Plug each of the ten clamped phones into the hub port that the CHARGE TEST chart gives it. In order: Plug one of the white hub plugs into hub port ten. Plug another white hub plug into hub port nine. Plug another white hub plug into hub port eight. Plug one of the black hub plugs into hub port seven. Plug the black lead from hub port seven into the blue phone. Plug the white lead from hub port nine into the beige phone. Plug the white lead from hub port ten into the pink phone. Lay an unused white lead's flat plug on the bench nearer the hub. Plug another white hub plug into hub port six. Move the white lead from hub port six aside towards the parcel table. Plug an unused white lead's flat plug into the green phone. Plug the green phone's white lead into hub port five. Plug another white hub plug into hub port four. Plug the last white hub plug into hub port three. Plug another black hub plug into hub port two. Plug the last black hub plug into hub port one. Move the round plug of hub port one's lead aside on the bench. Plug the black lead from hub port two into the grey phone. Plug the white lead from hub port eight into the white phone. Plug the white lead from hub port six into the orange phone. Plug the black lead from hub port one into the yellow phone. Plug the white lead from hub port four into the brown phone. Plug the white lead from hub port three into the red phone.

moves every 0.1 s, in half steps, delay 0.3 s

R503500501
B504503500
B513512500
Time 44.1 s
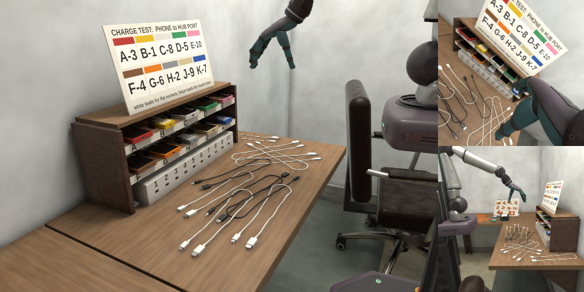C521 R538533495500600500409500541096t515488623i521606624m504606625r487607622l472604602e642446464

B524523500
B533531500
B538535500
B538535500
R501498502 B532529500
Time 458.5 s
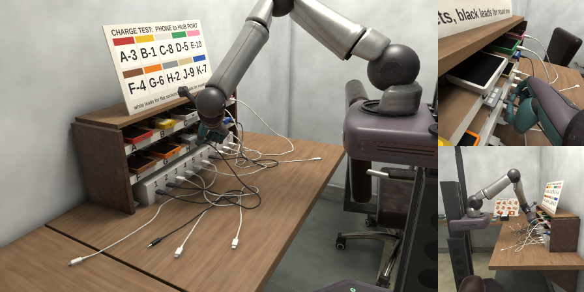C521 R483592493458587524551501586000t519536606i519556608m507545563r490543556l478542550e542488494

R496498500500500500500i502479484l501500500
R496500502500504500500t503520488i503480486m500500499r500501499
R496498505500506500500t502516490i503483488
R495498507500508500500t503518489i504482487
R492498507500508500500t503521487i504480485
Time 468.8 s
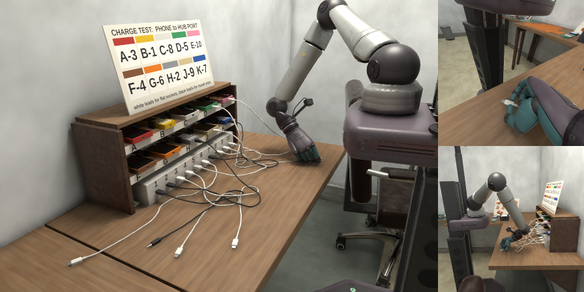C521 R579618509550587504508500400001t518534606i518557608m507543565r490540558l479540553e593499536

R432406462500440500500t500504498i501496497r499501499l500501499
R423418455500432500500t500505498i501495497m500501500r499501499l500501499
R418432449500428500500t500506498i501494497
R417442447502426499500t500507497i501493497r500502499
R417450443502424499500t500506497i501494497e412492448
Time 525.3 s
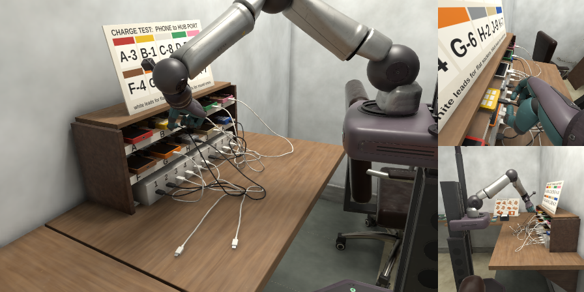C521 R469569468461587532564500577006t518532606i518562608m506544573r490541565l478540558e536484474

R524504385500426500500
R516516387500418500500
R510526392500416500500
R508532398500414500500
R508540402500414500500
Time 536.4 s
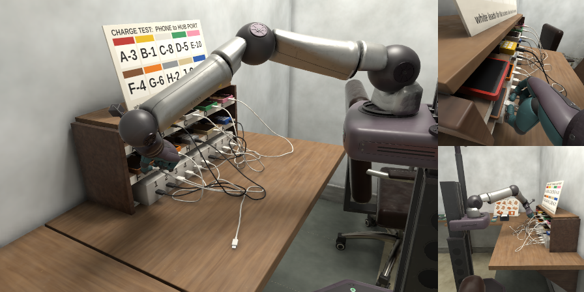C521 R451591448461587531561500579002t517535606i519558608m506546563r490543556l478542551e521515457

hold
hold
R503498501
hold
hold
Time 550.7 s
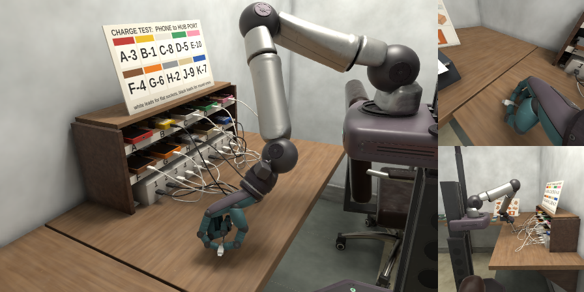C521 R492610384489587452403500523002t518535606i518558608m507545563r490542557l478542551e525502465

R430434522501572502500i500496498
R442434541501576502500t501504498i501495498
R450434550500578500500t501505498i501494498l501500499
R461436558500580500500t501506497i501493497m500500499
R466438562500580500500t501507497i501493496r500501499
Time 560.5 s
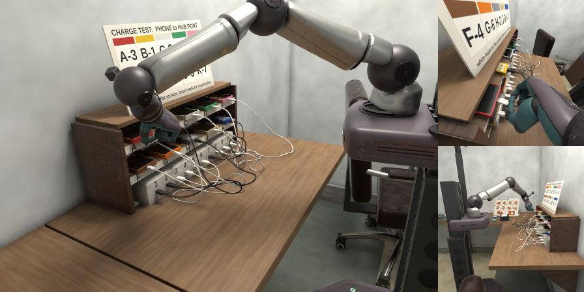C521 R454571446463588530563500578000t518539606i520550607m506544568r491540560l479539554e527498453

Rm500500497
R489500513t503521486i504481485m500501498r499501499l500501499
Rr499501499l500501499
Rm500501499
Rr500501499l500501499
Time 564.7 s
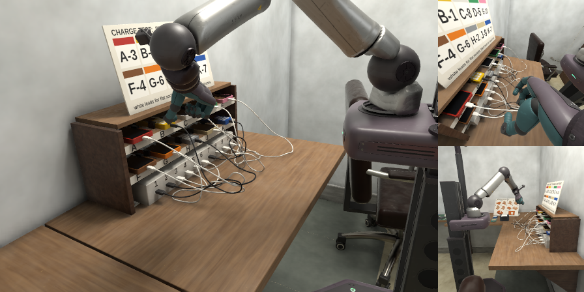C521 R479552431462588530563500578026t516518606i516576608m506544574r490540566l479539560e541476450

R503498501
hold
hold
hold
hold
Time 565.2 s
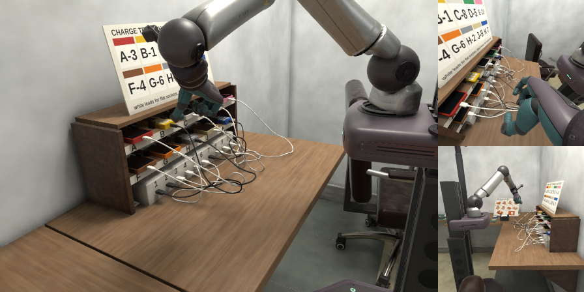C521 R480551430463588530563500578027t516518606i516576608m506544574r490540566l479539560e541476450

hold
hold
hold
hold
hold
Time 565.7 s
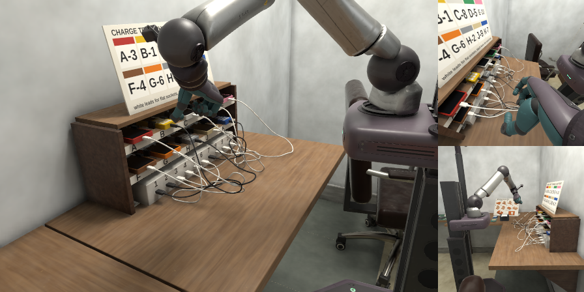C521 R480551430463588530563500578027t516518606i516576608m506544574r490540566l479539560e541476450

done
